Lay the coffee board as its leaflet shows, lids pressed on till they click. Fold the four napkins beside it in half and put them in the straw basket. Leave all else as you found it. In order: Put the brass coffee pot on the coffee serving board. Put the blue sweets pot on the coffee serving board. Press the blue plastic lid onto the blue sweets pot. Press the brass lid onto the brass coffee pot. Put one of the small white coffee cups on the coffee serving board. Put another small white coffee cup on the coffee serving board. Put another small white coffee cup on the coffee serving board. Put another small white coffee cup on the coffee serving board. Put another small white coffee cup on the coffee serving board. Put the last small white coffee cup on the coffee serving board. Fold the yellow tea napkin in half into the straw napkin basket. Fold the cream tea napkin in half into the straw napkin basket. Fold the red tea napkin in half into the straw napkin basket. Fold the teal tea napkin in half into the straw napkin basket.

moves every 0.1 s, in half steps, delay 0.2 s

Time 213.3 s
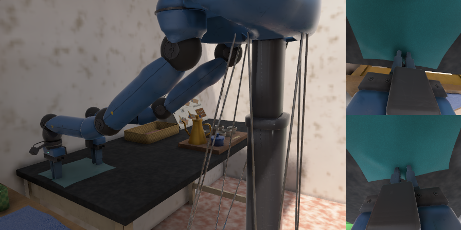C510 R406605562498600501423498564021e486540551 L375605524500600501577501436014e443539483

hold
R499508503500500500492 L501506497500500500490
L501506497500500500490
R498508501500500500492 L500506500499500498490
L500506500
L497506499500500500503
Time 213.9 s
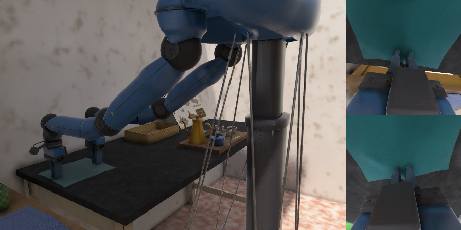C510 R406605562498600501423498564014e486540551 L375605524499600501577501436019e444539483

hold
hold
R501508502500500500493 L500506500500500500495
R501506502500500500493
R501508502500500500493
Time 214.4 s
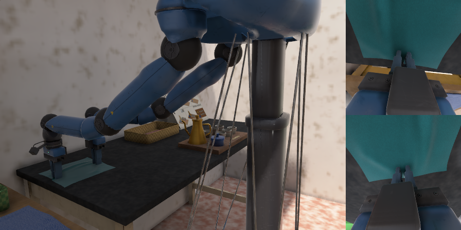C510 R406605562498600501423498564013e486540551 L375605524499600501577501436015e443539483

R501508502500500500497 L499506498
R501506502500500500505
L499506498500500500503
hold
hold
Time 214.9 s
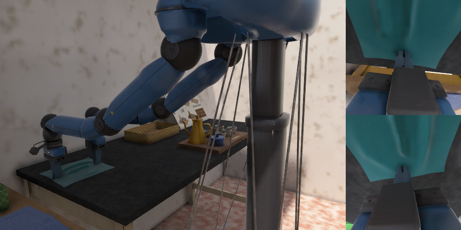C510 R406605561498600500423498564003e486540551 L375605524499600501577501436005e443539483

hold
R498500501 L498500501
hold
R500502500500500500497 L500502500
hold
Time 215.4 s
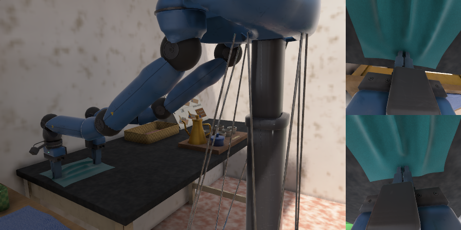C510 R406605562498600500423498564008e486540551 L375605524499600501577501436007e444539483

hold
R500502500500500500509
hold
R500498500 L500500500
R500490500e500488500 L500490500e500488500
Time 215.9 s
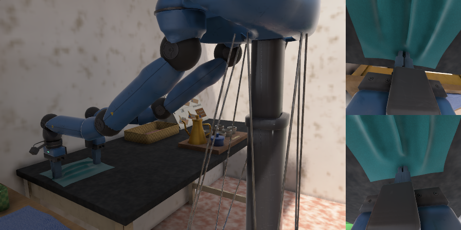C510 R406605562498600500423498564002e486540551 L375605524499600501577501436007e444540483

R500476500e500472500 L500474500e500472500
R500460500e500462500 L500460500e500462500
R502448499e500460500 L502448499e500460500
R502446499e500460500 L502446499e502460499
R500456500e500460500 L500456500e500460500
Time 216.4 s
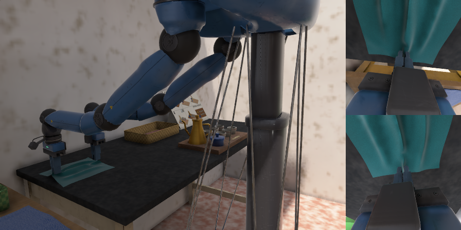C510 R406599562498600500423498564007e486535551 L375599524499600501577501436007e444535483

R500464500e500460500 L500464500e500460500
R500462500e500460500 L500462500e500460500
R500460500e500460500 L500460500e500460500
R500462500e500460500 L500460500e500460500
R500462500e500460500 L502462499e500460500
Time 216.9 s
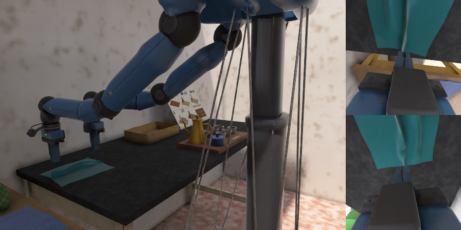C510 R406586562498600500423498564007e486524551 L375586524499600501577501436007e444523483

R502466499e500460500 L502466499e500460500
R500476500e500464500 L500478500e498462501
R500490500e500482500 L500490500e498480501
L500498500
hold
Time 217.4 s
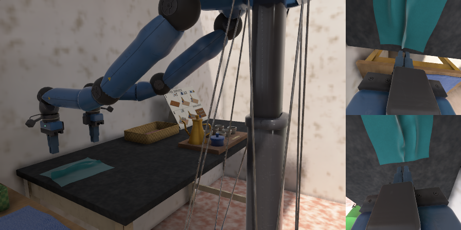C510 R406578562498600500423498564007e486513551 L375578524499600501577501436007e444512483

hold
hold
R502498499500500500506 L500498500500500500505
R501498502500500500520 L500498500500500500517
R501500502499500498500
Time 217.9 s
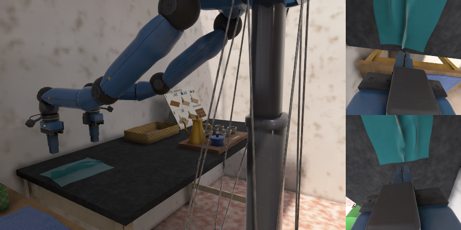C510 R406578562498600500423498564007e486513551 L375578524499600501577501436007e444512483

R500500500499502498526 L498500501499500498522
R500498500499502498500
L498498501
hold
hold
